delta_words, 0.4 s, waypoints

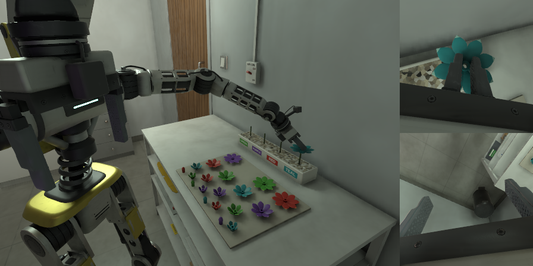R -152 133 247, 0 100 0, 38 0 92, 110. L 402 436 791, 68 73 -5, -5 -3 -100, 13. Base. Camera 583, -2 41 91, 100 5 0

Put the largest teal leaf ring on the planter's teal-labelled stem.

R left 1 up 1 near 1 L down 10 away 2 tipaway 0 close 5 B500500500
